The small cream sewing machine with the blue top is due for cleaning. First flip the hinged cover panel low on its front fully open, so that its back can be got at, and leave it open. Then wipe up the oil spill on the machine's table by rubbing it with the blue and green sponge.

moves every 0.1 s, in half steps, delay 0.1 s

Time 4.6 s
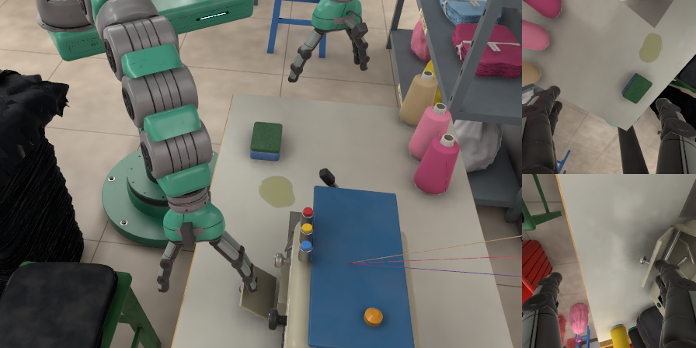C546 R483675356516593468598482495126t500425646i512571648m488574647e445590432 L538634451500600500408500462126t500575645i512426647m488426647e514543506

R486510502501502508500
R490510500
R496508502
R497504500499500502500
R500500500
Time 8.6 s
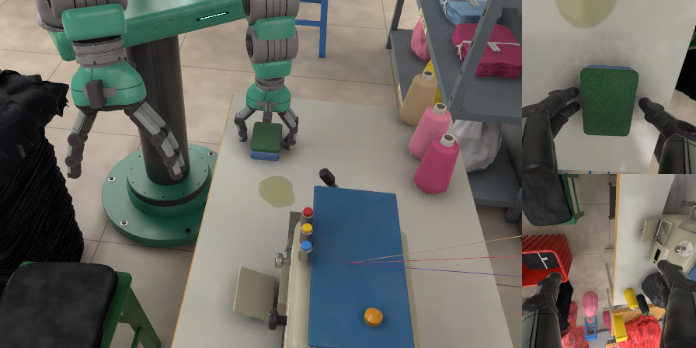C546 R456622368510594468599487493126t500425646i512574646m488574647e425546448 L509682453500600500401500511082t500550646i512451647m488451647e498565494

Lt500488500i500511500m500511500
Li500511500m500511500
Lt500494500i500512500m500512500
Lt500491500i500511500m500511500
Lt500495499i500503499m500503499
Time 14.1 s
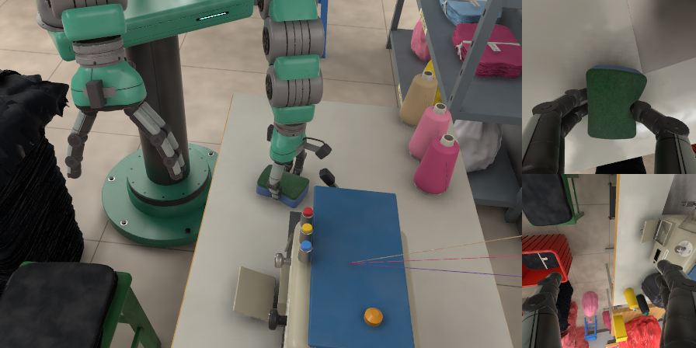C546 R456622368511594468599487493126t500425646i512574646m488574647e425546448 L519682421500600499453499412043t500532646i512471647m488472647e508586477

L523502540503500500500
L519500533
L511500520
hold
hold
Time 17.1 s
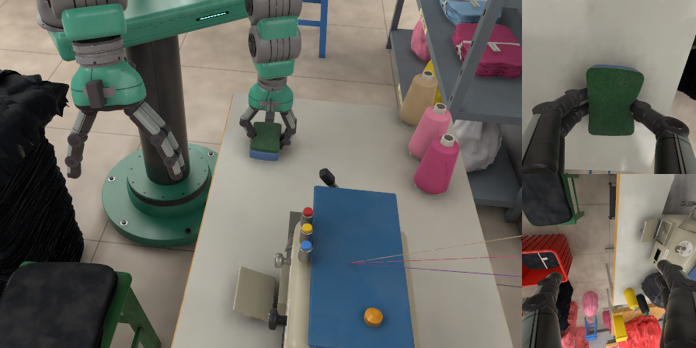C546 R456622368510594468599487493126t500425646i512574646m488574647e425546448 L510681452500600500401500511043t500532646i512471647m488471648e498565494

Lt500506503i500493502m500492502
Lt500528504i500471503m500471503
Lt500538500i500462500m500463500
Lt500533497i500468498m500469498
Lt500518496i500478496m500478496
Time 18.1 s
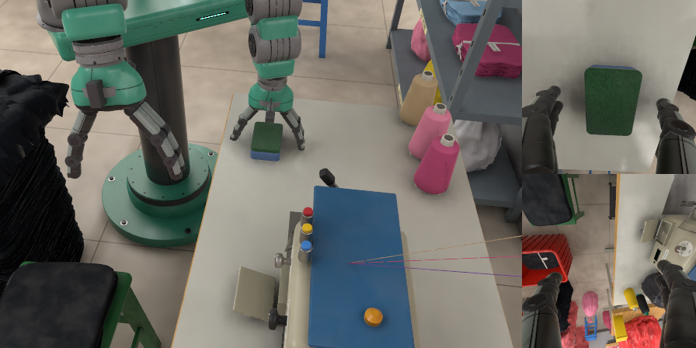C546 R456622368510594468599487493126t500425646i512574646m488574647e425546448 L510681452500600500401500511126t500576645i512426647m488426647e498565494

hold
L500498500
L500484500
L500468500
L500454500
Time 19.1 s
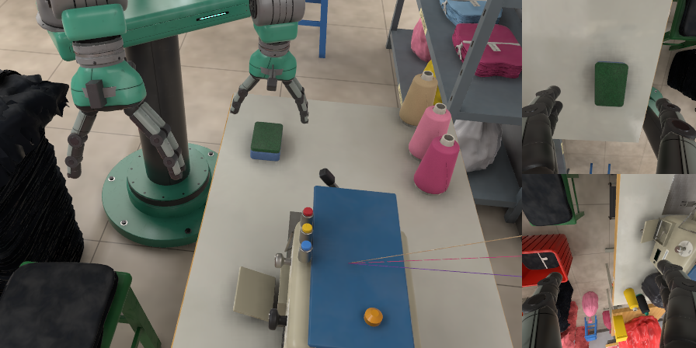C546 R456622368510594468599487493126t500425646i512574646m488574647e425546448 L510660453500600500401500510126t500575645i512426647m488426647e497553500

L500432497
L500452500
L500476500
hold
L500500500
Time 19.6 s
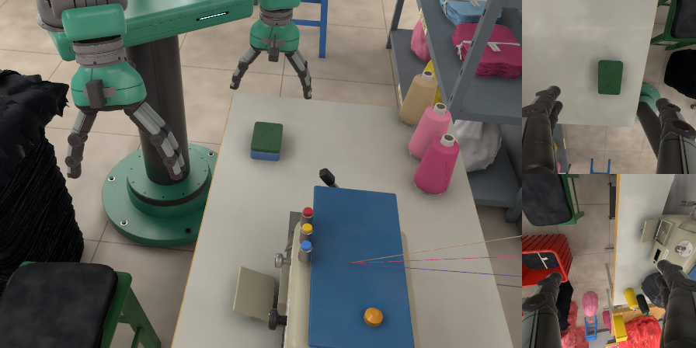C546 R456622368510594468599487493126t500425646i512574646m488574647e425546448 L510646452500600500401500510126t500575645i512426647m488426647e496544505

hold
hold
hold
hold
hold
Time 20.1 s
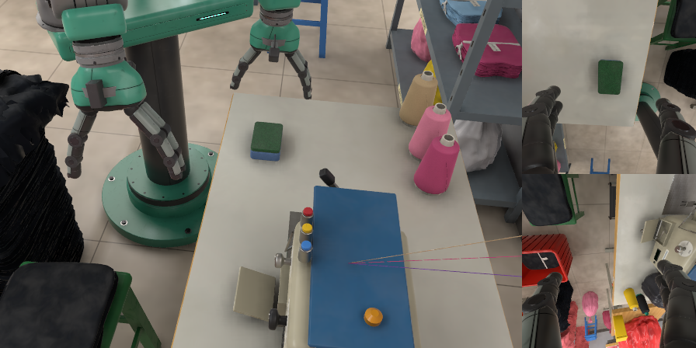C546 R456622368510594468599487493126t500425646i512574646m488574647e425546448 L510646452500600500401500510126t500575645i512426647m488426647e496544505

hold
hold
hold
hold
hold
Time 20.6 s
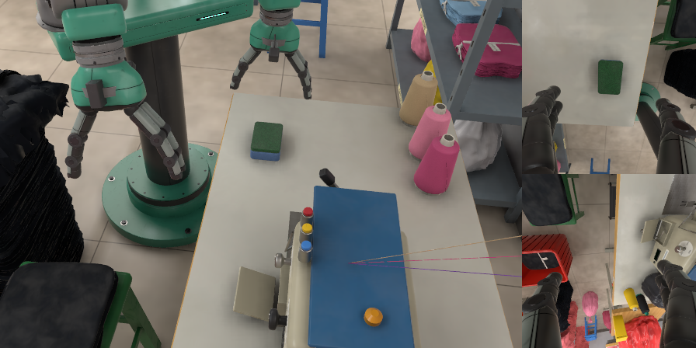C546 R456622368510594468599487493126t500425646i512574646m488574647e425546448 L510646452500600500401500510126t500575645i512426647m488426647e496544505

hold
hold
hold
hold
hold
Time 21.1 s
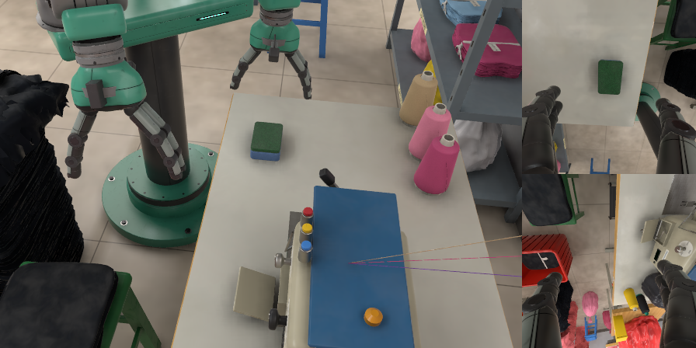C546 R456622368510594468599487493126t500425646i512574646m488574647e425546448 L510646452500600500401500510126t500575645i512426647m488426647e496544505

done
